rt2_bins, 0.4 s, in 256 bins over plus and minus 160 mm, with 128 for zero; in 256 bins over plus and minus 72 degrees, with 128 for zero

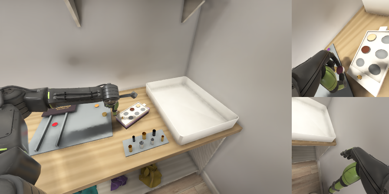R 378 -303 242, 0 0 -100, 100 0 0, 96, tips 15 -12 123, 21 106 124, 4 106 125, -13 107 122, -28 104 102. L 476 383 69, -8 9 -99, -79 -62 1, 13, tips 17 -27 107, 18 -65 108, 6 -45 63, -10 -42 56, -22 -41 51. Base. Camera 101 34 545, 73 31 -61, 39 -92 0

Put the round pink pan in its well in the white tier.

0 129 127 128 128 128 128 0 128 128 128 128 128 128 128 128 128 128 128 128 128 128 128 155 96 106 128 128 128 255 128 128 128 128 128 128 128 128 128 128 128 128 128 128 128 128 128 128
